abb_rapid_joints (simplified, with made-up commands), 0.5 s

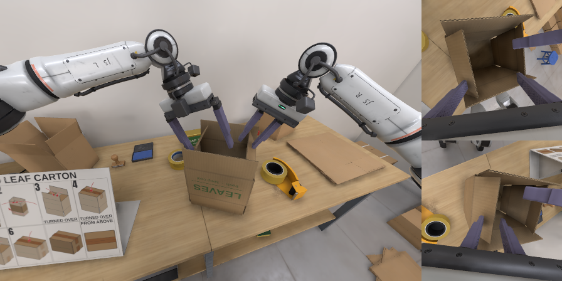R joints 80 32 -57 87 -90 96 -114, 528 -93 293, 9 39 -92, 19 90 40, 40. L joints 103 29 -88 86 -63 82 -135, 474 34 310, -9 -39 -92, -20 -90 40, 124. Torso joints 369. Base. Camera 155 6 589, 78 5 -63, 7 -100 0
T_ROB_R: MoveAbsJ [80.2,31.7,-57.0,87.3,-90.3,95.7,-114.1], v10, fine, tool0;
T_ROB_R: g_MoveTo 40.3;
T_ROB_L: MoveAbsJ [103.1,28.8,-88.2,85.6,-62.6,82.4,-134.5], v10, fine, tool0;
T_ROB_L: g_MoveTo 124.1;
Set_torso [368.5];
Set_base [0.0,0.0,0.0];

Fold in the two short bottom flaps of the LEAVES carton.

T_ROB_R: MoveAbsJ [68.2,36.2,-52.8,92.3,-89.4,80.8,-118.9], v100, fine, tool0;
T_ROB_R: g_MoveTo 39.9;
T_ROB_L: MoveAbsJ [99.4,25.9,-90.0,87.6,-66.4,76.9,-131.8], v150, fine, tool0;
T_ROB_L: g_MoveTo 123.6;
Set_base [-0.2,-0.1,0.0];
